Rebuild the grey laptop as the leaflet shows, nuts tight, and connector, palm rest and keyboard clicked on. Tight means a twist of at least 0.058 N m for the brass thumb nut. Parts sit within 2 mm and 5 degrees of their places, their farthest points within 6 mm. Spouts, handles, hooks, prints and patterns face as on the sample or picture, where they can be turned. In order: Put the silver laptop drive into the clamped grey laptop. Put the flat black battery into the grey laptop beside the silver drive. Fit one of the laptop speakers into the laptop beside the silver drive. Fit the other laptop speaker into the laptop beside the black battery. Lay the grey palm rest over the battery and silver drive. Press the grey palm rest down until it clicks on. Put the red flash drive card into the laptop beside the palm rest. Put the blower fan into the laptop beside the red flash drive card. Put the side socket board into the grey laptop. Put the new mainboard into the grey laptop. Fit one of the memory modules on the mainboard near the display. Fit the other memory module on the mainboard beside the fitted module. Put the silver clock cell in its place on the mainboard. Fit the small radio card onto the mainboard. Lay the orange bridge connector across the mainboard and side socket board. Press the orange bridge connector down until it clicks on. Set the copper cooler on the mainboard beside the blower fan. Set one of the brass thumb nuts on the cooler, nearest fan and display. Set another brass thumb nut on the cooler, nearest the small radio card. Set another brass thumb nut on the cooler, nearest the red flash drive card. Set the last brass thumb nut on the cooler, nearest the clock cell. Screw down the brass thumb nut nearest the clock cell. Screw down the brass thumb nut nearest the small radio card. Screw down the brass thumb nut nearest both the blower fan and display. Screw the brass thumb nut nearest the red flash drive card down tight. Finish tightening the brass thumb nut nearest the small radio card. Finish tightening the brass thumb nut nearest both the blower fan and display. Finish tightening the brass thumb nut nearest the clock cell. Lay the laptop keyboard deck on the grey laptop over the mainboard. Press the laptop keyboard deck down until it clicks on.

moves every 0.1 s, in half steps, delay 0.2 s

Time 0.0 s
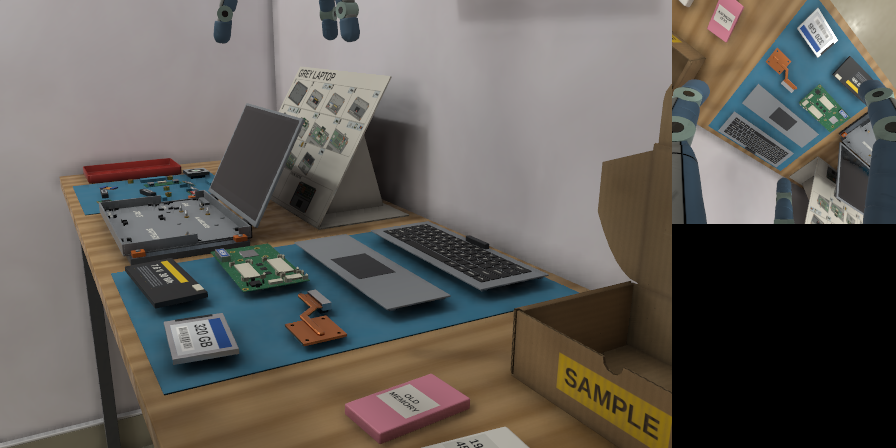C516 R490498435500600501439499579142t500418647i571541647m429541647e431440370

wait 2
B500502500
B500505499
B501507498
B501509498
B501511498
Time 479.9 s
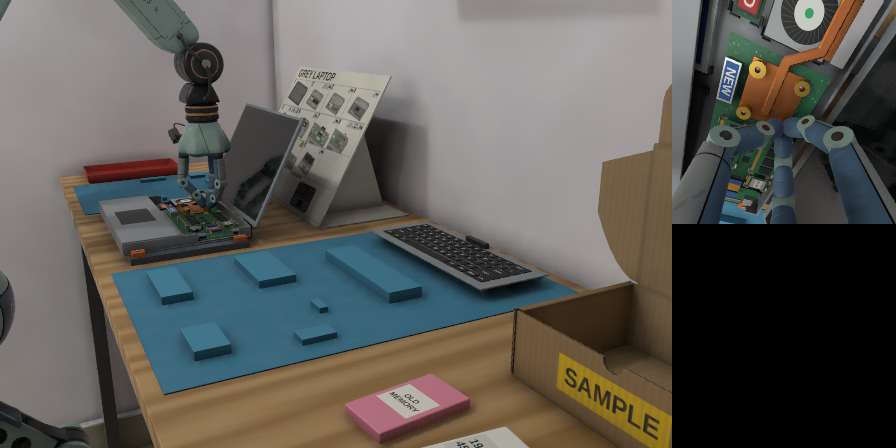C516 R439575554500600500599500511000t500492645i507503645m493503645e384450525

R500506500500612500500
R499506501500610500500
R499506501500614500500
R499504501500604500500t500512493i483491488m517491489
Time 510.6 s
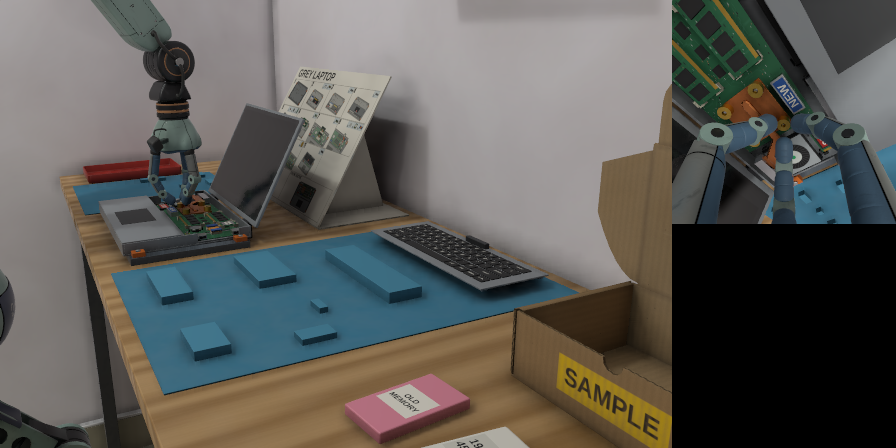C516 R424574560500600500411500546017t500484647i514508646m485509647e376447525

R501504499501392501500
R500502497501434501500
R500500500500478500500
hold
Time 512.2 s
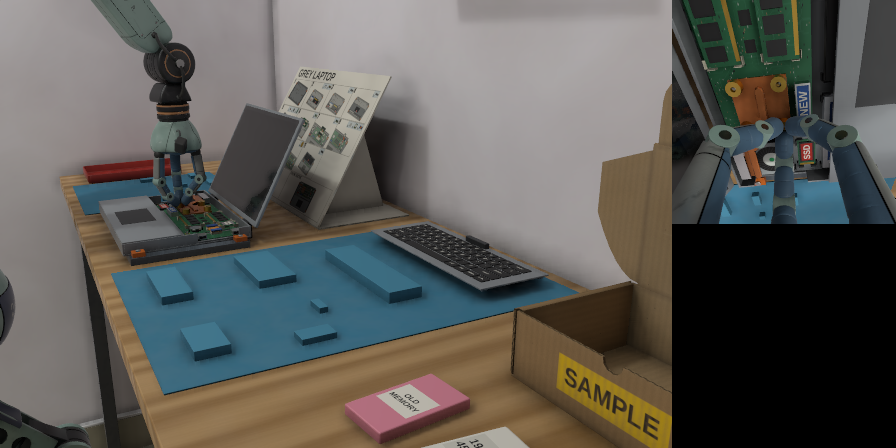C516 R424574560500600500408500540001t500492645i508504645m493504645e377447525

R501506501500618500500t500504499i493497497m506497497
R500506503500618500500t500505498i492496496m507496496
R501506501500622500500t500506497i491496495m508496495
R501506501500618500500i490496495m509495495
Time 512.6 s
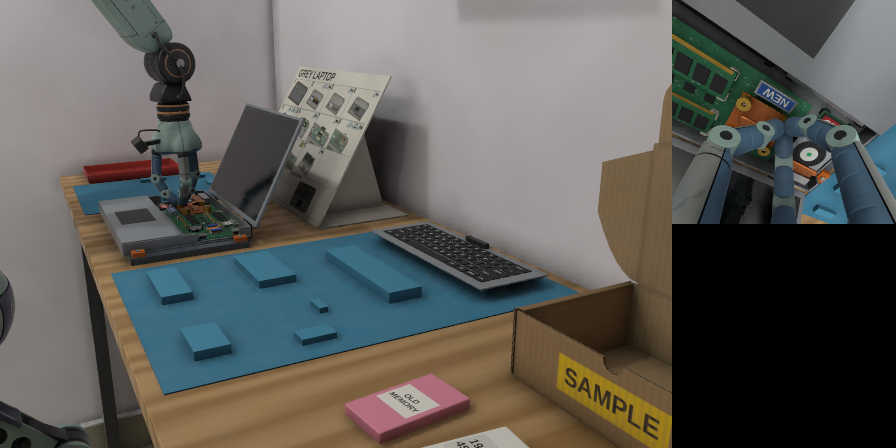C516 R425574560500600500474500597001t500492645i508503645m493504645e377447525

R501506501499616499500t500507497i489495494m510495494
R501506501499618499500t500508496i488494493m511494493
R501506501501620499500t500509495i487494492m512494492
R501506501501620499500t500510494i486493491m513493491
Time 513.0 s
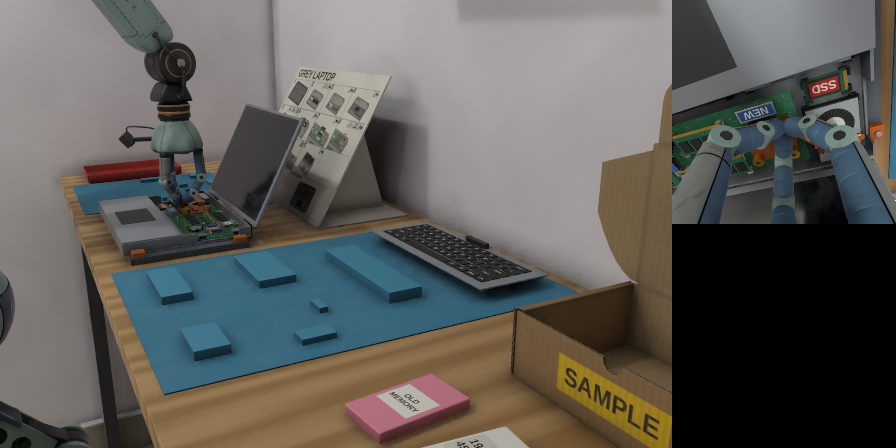C516 R425574560500600499558500581000t500492645i508503645m493503645e377447525

R501506501500618500500t500511494i485493490m514493490
R501506501500618500500i484492490m515492490
R501506501501620499500t500512493i484491489m517492489
R500506500500620497500
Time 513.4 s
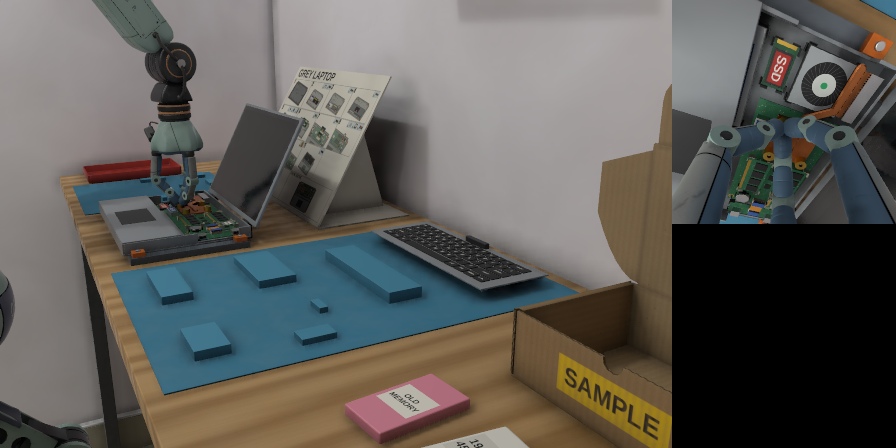C516 R425575559500600500600500506000t500492645i507504645m492503645e377447525

R500506500499622499500
R500506500500620500500
R500506500501618499500
R499506501500618497500
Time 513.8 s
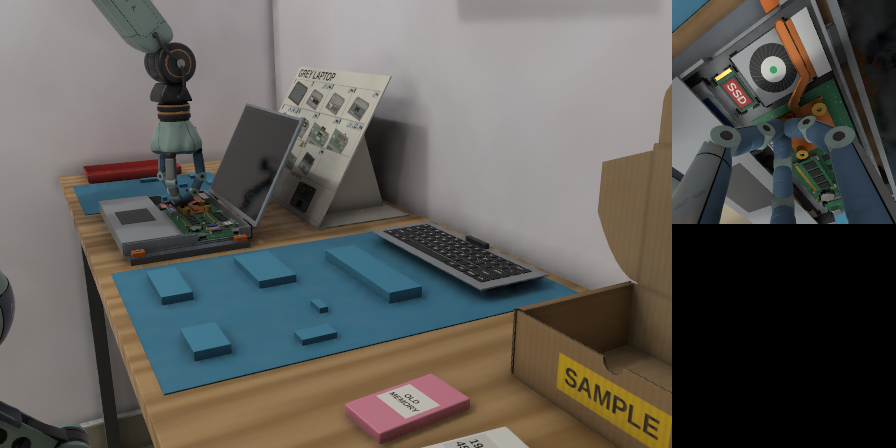C516 R425575559500600500567500425000t500492645i507504645m492503645e377447525

R500506503499620499500
R500506503500620500500
R500506503501620499500
R500504503500610497500
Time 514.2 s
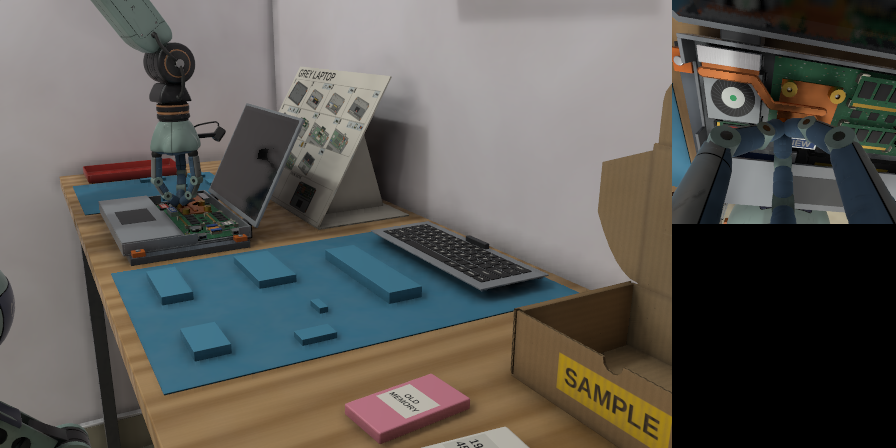C516 R424575559500600500483500401000t500493645i507504645m492503645e377447525

R500498503500570500500t500507496i489494493m512495493
R501494501500518500500t500498499i499500498m502500498
R501494501500456500500t500492502i506504501m494504501
R501496501500406500500t500491503i507504502m493505502
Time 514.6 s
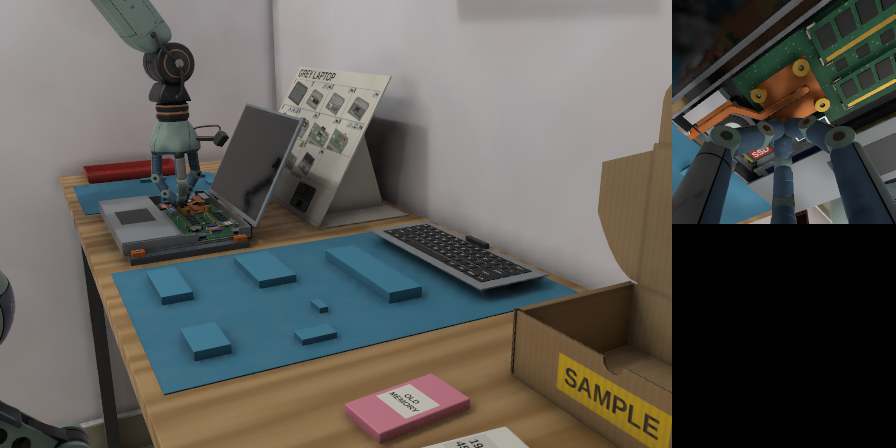C516 R424574559500600500438500422000t500492644i507504645m492504645e376447525

R503502500500386500500t500494502
R503502500501382501500
R501500499501382501500t500499500
R500500500500382500500
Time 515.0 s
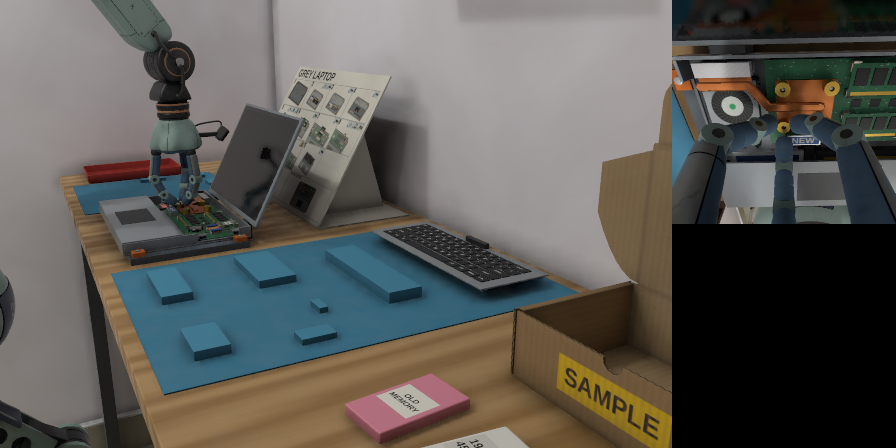C516 R425574559500600500511500401016t500484647i514508647m486508647e376447525

R500500500500384500500
R501500501500384500500
R501500501500384500500
R501500501499380501500
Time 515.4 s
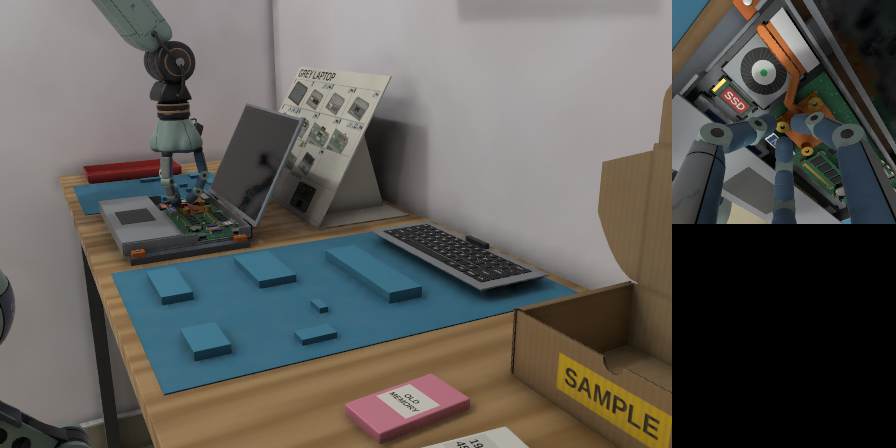C516 R425574559501600500584500446017t500484647i514508647m486509647e376447525

R500500503499380501500
R499500501501384501500
R499500501501382501500
R500500500500380500500
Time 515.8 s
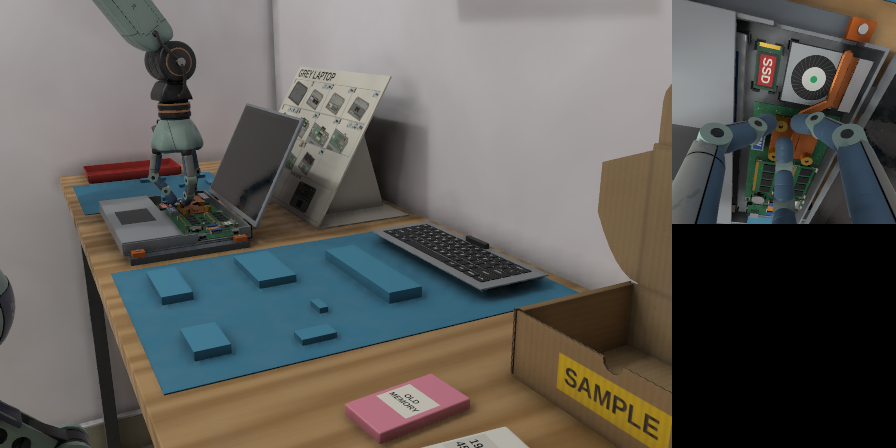C516 R425574560500600500595500531017t500483647i514508647m486509647e376447525

R500502500500382500500
R499500501499382501500
R499500501499382501500
R499500501500380500500
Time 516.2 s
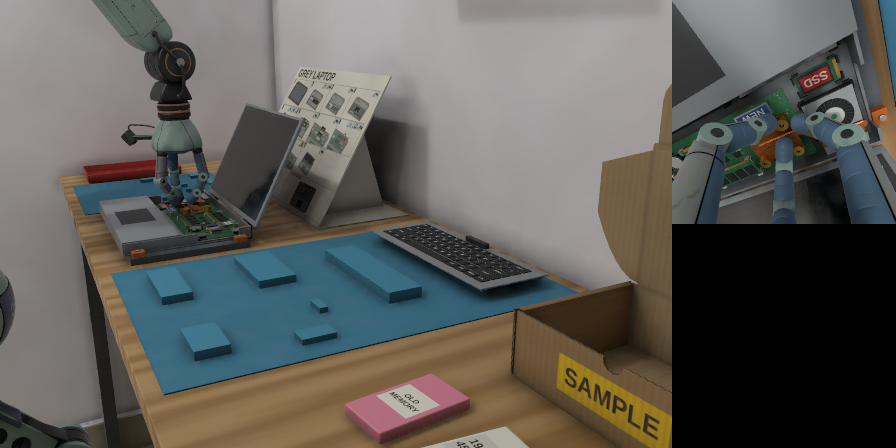C516 R425574560500600500535500594017t500483647i514508647m486509647e377447525

R499500499501382501500
R499500499501384501500
R499500499500382500500
R499500499500382500500
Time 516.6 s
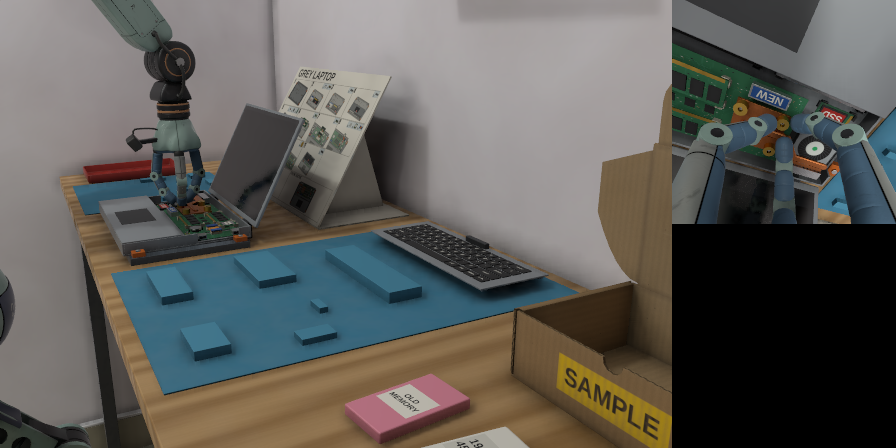C516 R424574560500600501449499586017t500483647i514508647m486509647e376447525

R499502499500382500500
R500504500500384500500
R500504500500380500500
R501502499500392500500
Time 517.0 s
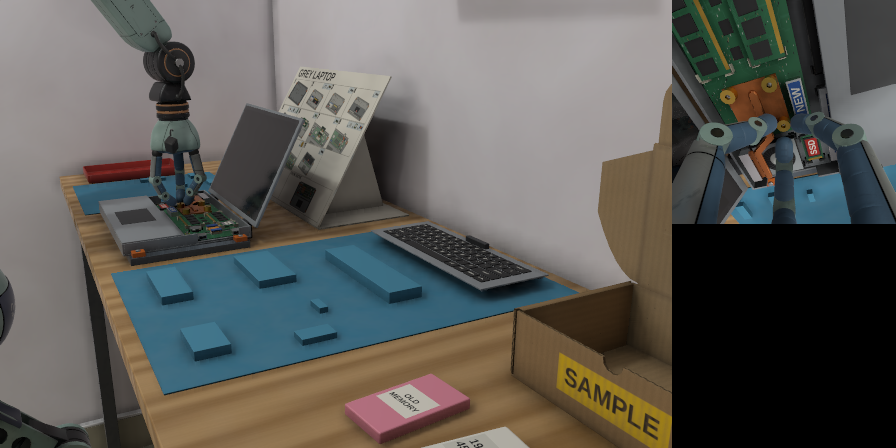C516 R424574560500600500401500514017t500483647i514508647m486509647e376447525

R500500497500432500500
R500500500500476500500
hold
hold
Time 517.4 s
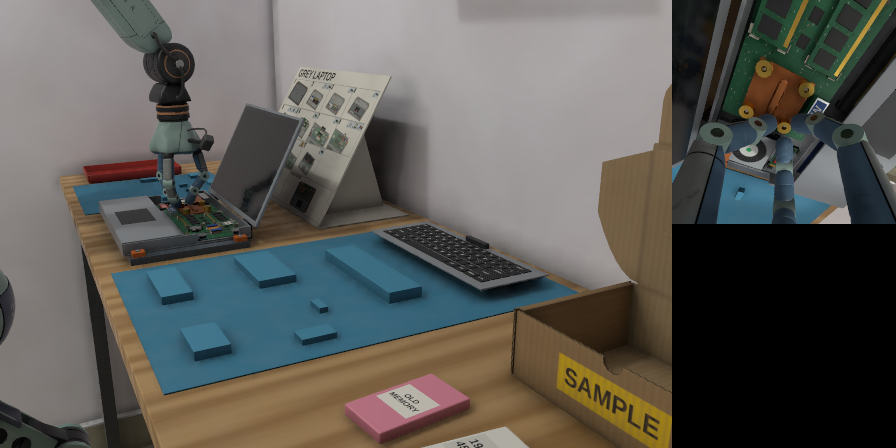C516 R424575559500600500408500462017t500483647i514508647m486509647e377447525

R500502500t500505500i495497500m505497500
hold
R499502499t500505500i495497500m505497500
R500502500500510500500t500501500i499500499m505497499
R500502500500550500500t500504498i494497497m505497497
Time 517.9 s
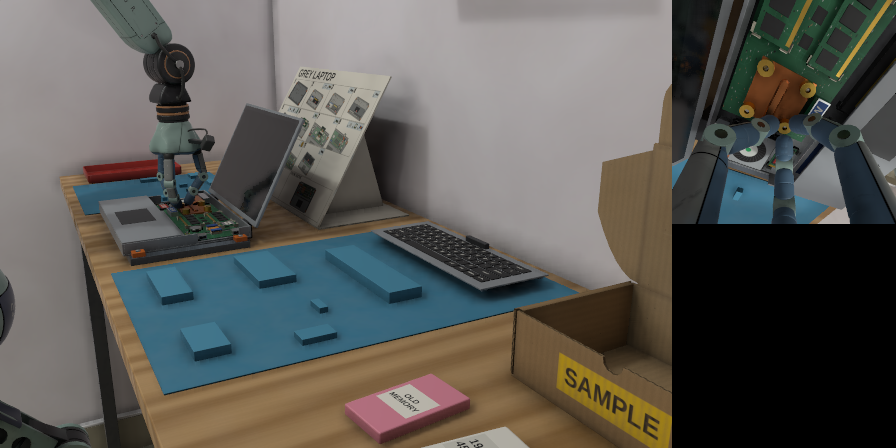C516 R424575560500600500408500462010t500487647i512507648m489507647e377447525

R499502501500594500500t500510495i486492492m512493492
R499502501500614500500t500514492i481489488m517490488
R500504503500620500500t500509495i487493493m510494494
R503506503500618500500t500504498i491496495m507496496
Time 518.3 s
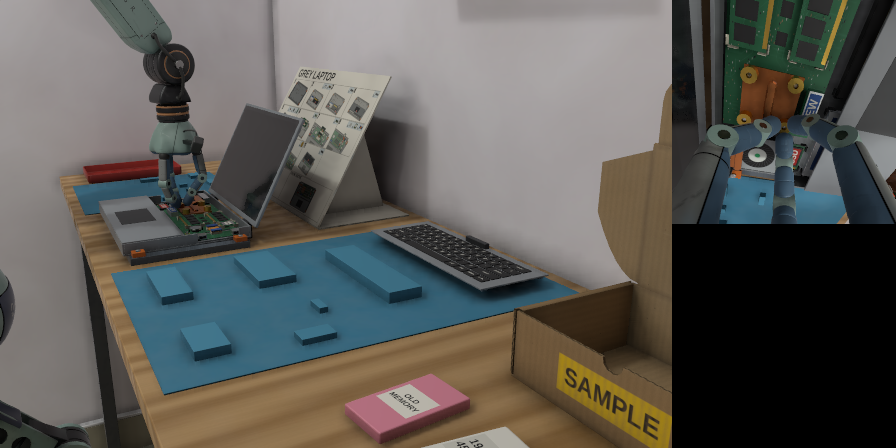C516 R424575560500600500400500509002t500490646i509505646m493504645e377447525

R503506503500618500500t500505498i490495495m508496496
R501506501500620500500i489495494m509495495
R501506501500620500500t500507497i488494493m510494494
R501506501500620500500t500508496i487494492m511494493
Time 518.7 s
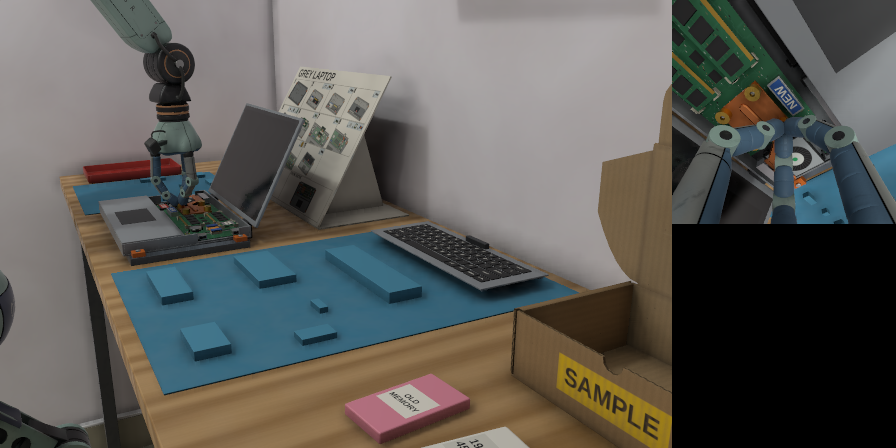C516 R424575560500600500444500583000t500492645i508503645m493503645e377447525

R501506501500618500500i486493491m513493492
R501506501500618500500t500509495m514493491
R501506501500620500500t500510494i485492489m515492490
R501506501500620500500t500511494i484491489
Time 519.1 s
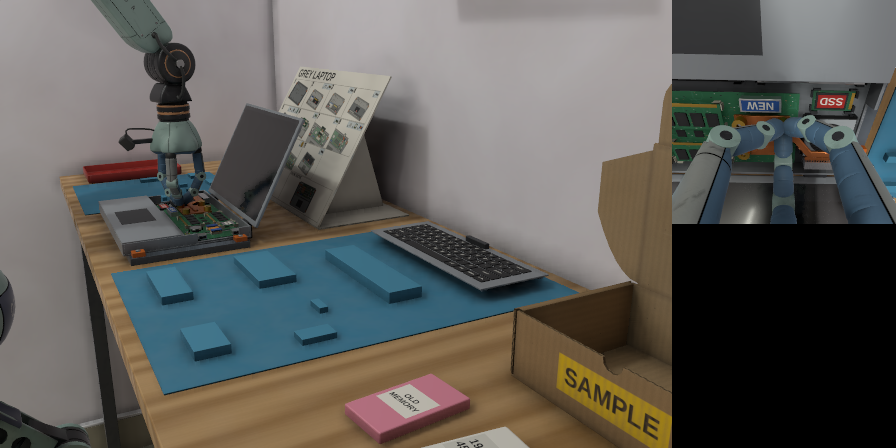C516 R425575560500600500529500596000t500492645i507503645m493503645e377447525

R501506501500620500500t500512493i483491488m517492488
R500506500500620500500
R500506500500622500500
R500506500499620499500
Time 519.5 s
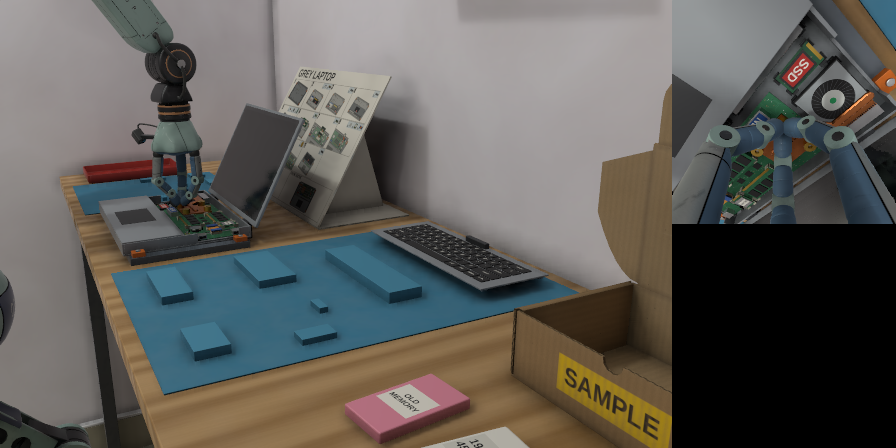C516 R425575560500600500592500538000t500492645i507503645m493503645e377447525

R500506500499618499500
R499506501501618499500
R499506501501620499500
R500506503500618500500
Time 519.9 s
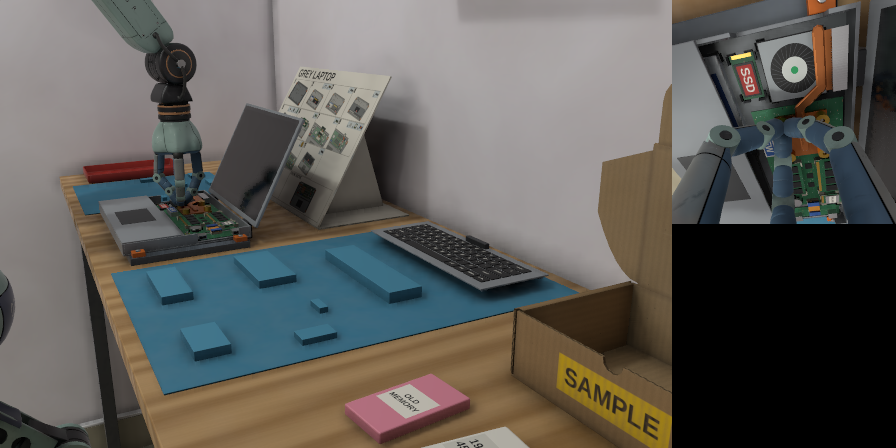C516 R425575559500600500587500451000t500492645i507504645m493503645e377447525

R500506503499620499500
R500506503499620499500
R500506503500618500500
R500506503501620499500
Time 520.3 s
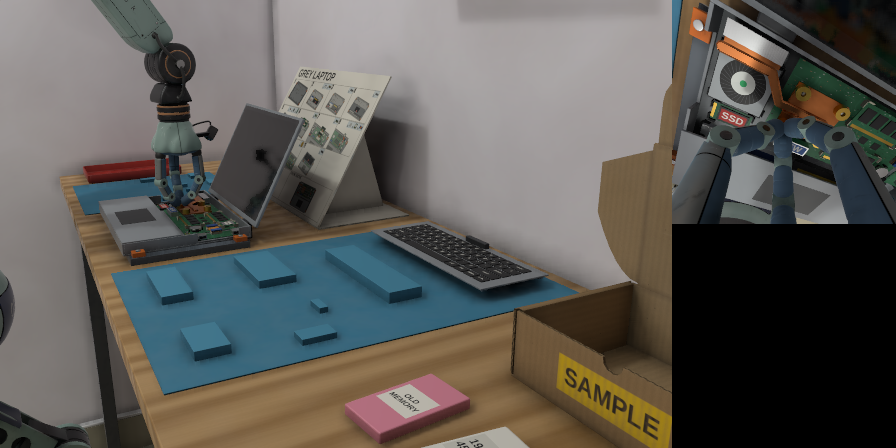C516 R424575559500600500518500402000t500492645i507504645m493503645e377447525

R500504503500612497500i483490488
R500498503499570499500t500507496i488493492m512494492
R501494501500516500500t500498500i499499498m501500498
R501494501501456501500t500492502i506504501m494504501
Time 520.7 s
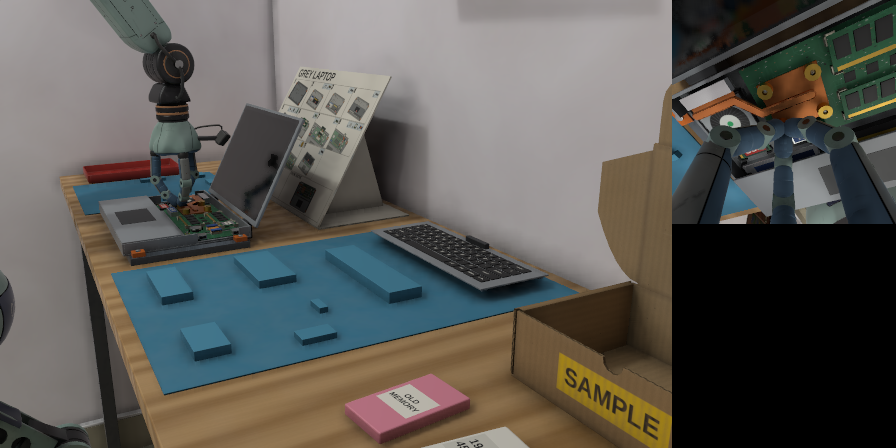C516 R424575559500600500440500420000t500492645i507504645m493503645e377447525

R503496500501408501500t500491502i508505501m492505502
R503500500500386500500i507504502
R503502500500380500500i503502501m497502501
R500502500500382500500
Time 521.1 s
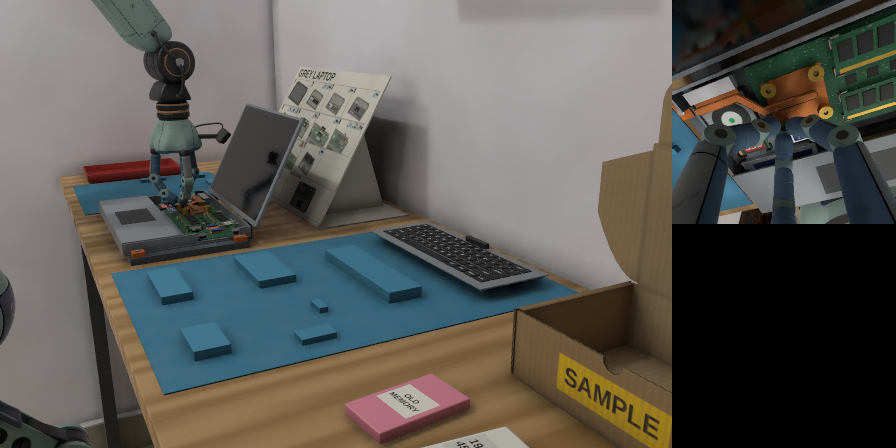C516 R425574559500600500478500402014t500485646i513507646m488507646e376447525

R500500500501384501500
R501500501501382501500
R501500501500384500500
R501500501500382500500
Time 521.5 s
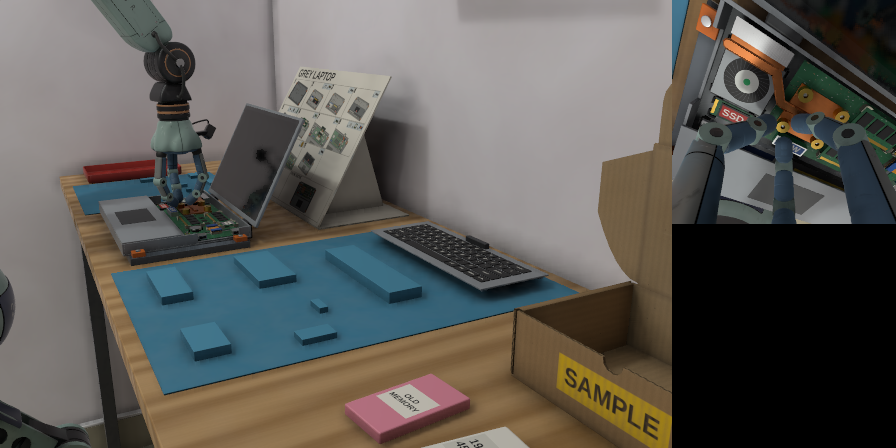C516 R425574559500600500562500422017t500483646i514508647m486508646e377447525

R501500501501384501500
R501500501501382501500
R499500501500380500500
R499500501500382500500
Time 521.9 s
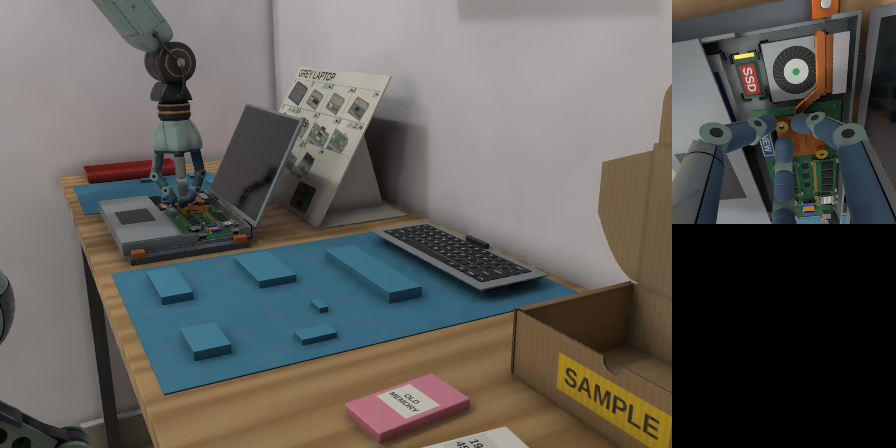C516 R425574560500600500600500499017t500483646i514508647m486508646e377447525

R499500501500382500500
R500500500499380501500
R500500500499382501500
R499500501500384500500
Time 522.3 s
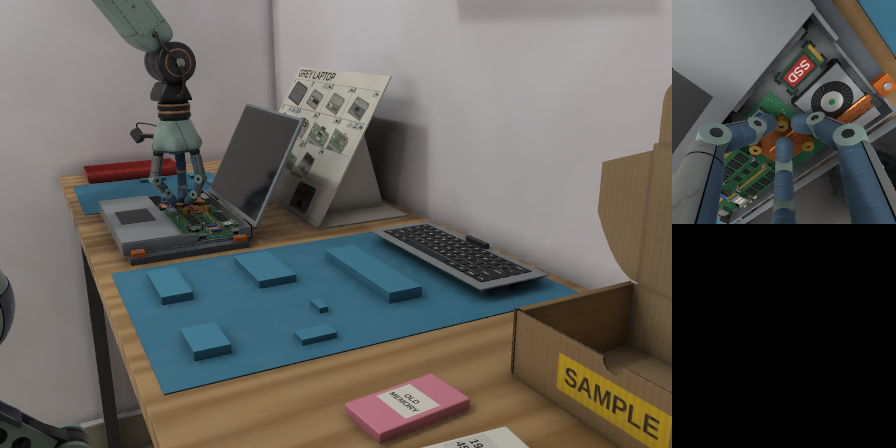C516 R425574560500600500563500577017t500483646i514508647m486508646e377447525

R497500500501384501500
R497500500501382501500
R500500500500382500500
R500500500500382500500
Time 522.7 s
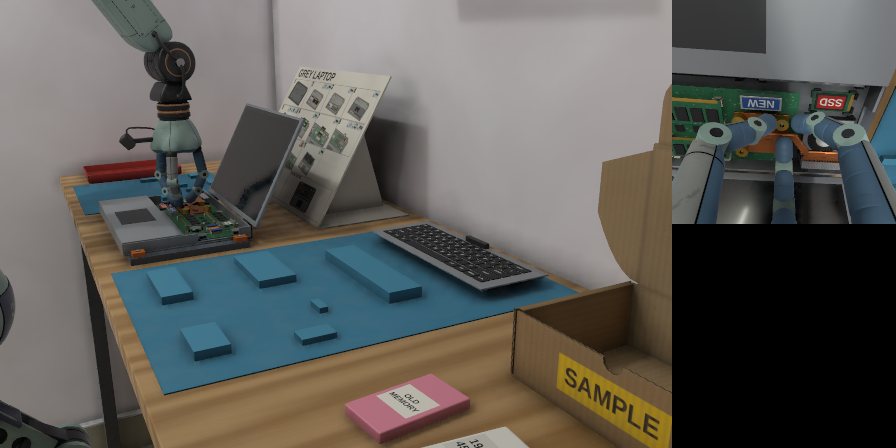C516 R424574560500600500480500598017t500483646i514508647m486508646e377447525

R499500499500384500500
R499502499500382500500
R499502499500382500500
R501504499500384500500
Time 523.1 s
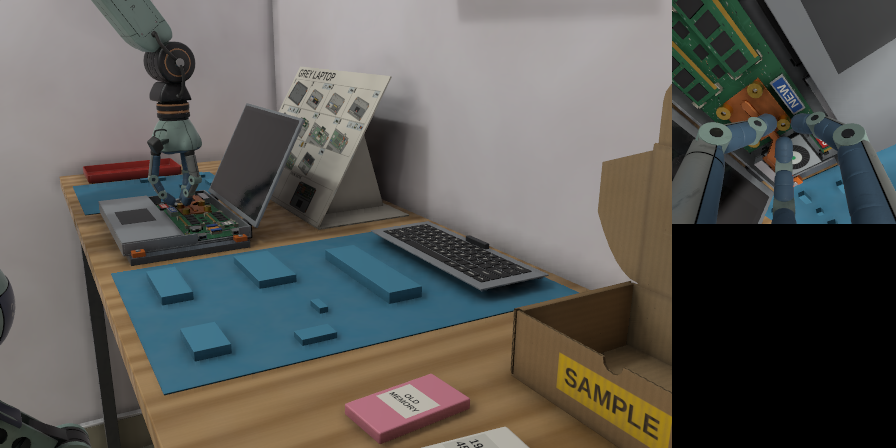C516 R424574560500600500411500546017t500483646i514508647m486508646e376447525

R501504499500390500500
R500502500500430500500
R499500499500476500500
hold
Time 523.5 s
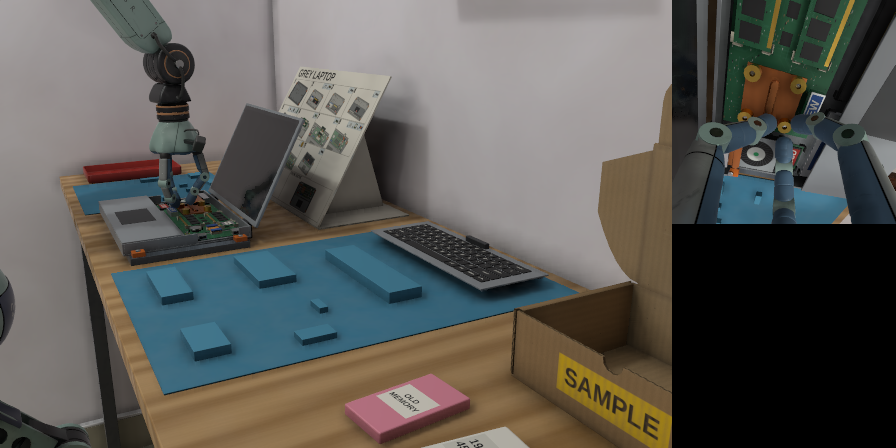C516 R424575560500600500406500466017t500483646i514508647m486508646e377447525

R500500500
Rt500505500i496497500m504498500
R500502500
R500502500t500505500i496497500m504498500
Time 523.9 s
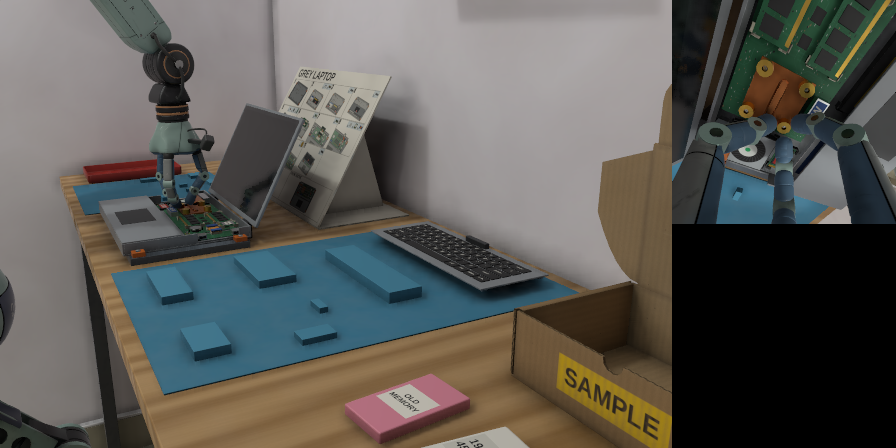C516 R424575559501600500407501462015t500484646i514508647m486508647e377447525

R500502500m504497500
Rt500499500i500500499m504497500
Rt500506497i492495495m507496496
R500504500
hold
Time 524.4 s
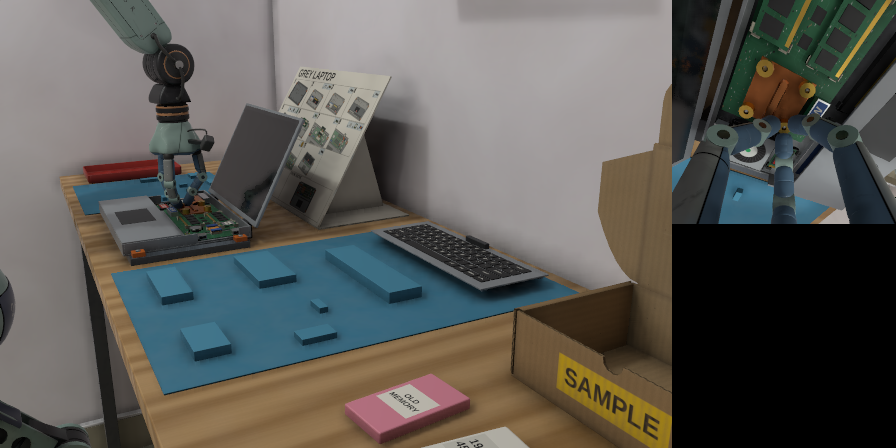C516 R424575560501600500407501462006t500489646i510505646m491505646e377447525

Ri494497498
R500508500
R500512500500508503500i494497498
R501514501499550501500t500503499i493496497m506497497
R500514503500594500500t500504498i492496496m507496496
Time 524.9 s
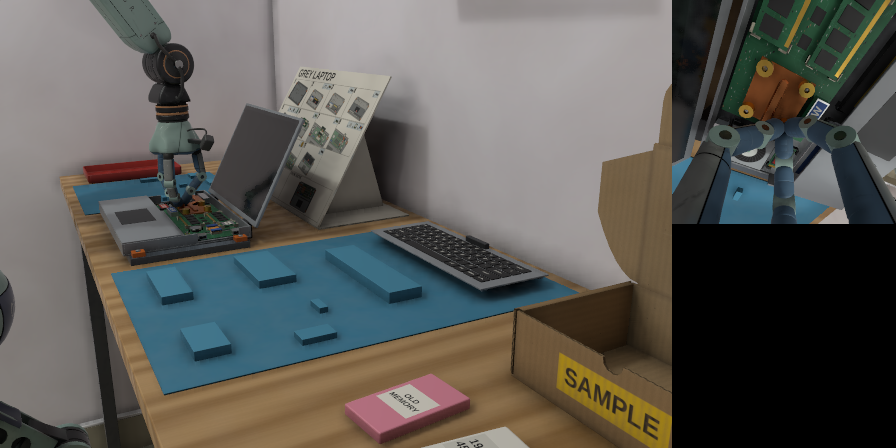C516 R424575559500600500407500464002t500491645i508504645m492504645e377447525

R500514503500614500500
R500514503500620500500t500506497i490495494m508495495
R500514503500618500500i489495494m509495494
R503512503500620500500t500507497i488494493m510494494
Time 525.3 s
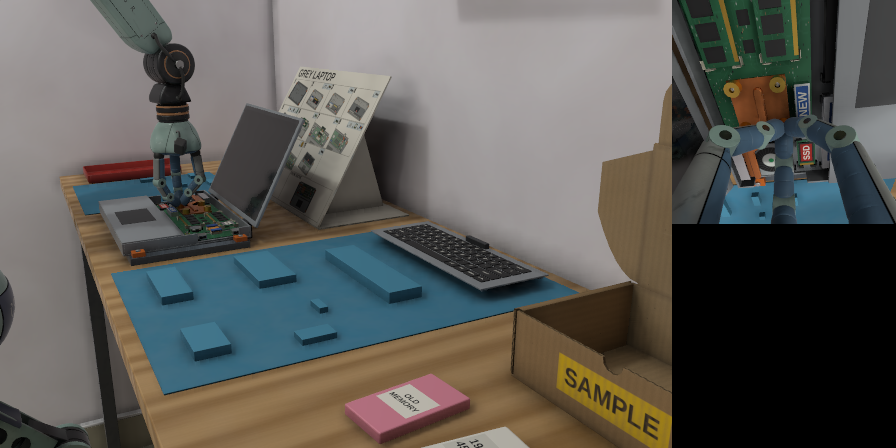C516 R424575560500600500408500540001t500492644i508503645m493504644e377447525

R503512503500620500500t500507496i487494492m511494493
R503512503500622500500t500508496i486493492m512493492
R503512503500618500500t500509495i485493491m513493491
R503512503500620500500t500510495i484492490m514492491
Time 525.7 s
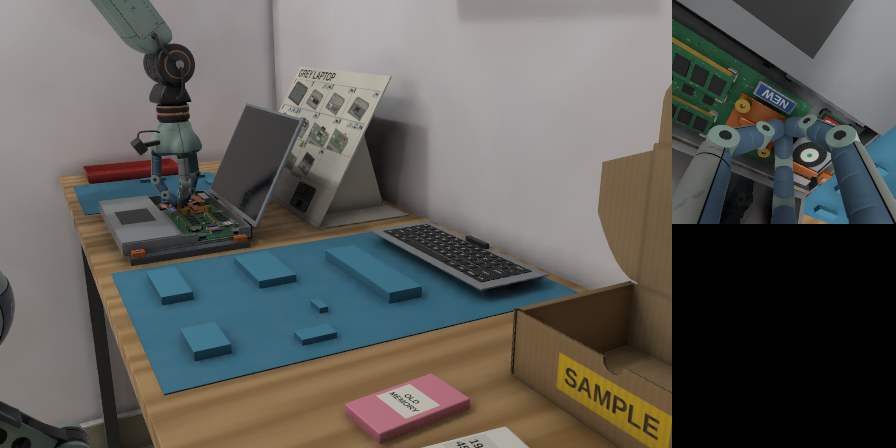C516 R424575560500600500474500596000t500492644i508503645m493504644e377447525

R501512501500618500500t500511494i483492489m515492490
R501512501500618500500t500512494i482491489m516491489
R501512501500620500500
R501512501500620500500
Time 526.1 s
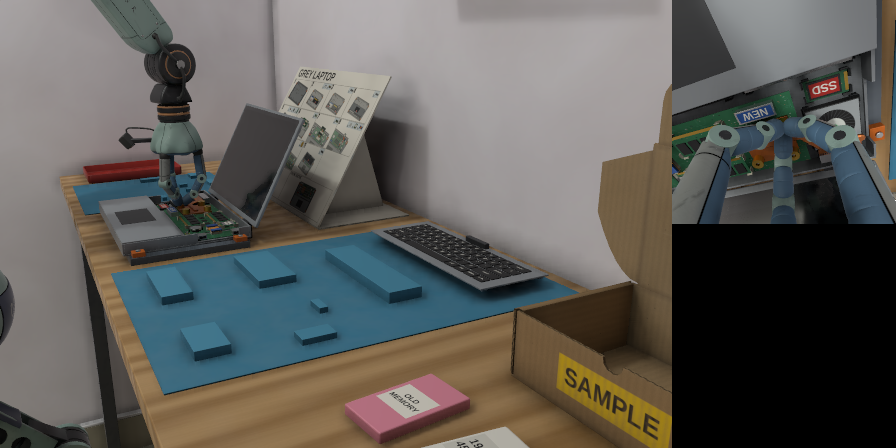C516 R425575560500600500558500581000t500492644i508503645m493503644e377447525

R501512501500620500500
R501512501499618499500
R501512501499618499500
R500512500501620499500
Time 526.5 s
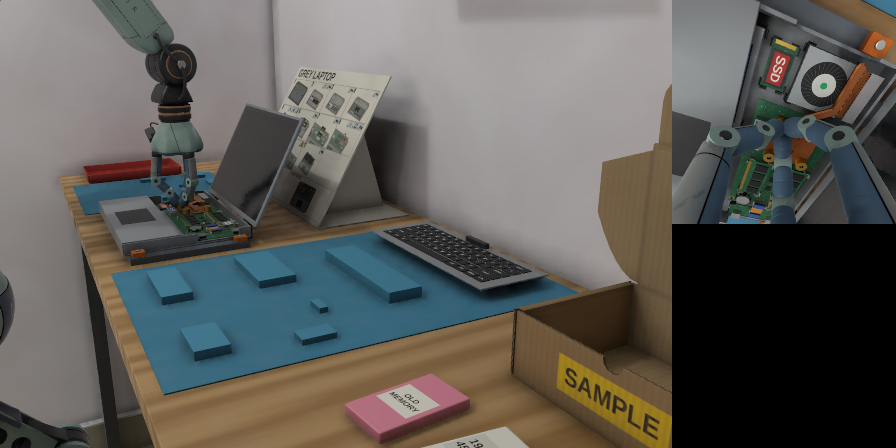C516 R425575559500600500600500506000t500492644i507503645m492503645e377448526

R500512500501620499500
R501512501499622499500
R500512503499622499500
R500512503500620500500
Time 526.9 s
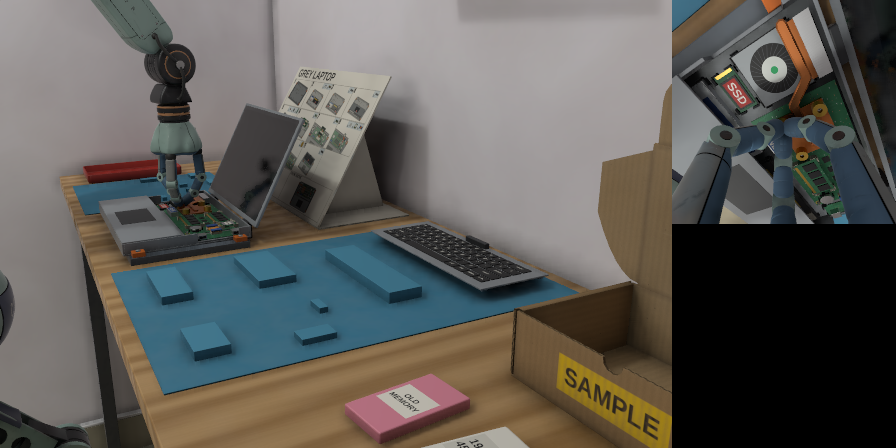C516 R425575559500600500567500426000t500492644i508503645m493503645e377447525

R501512501500618500500
R501512501499620499500
R500512503499622499500
R501514501500612500500
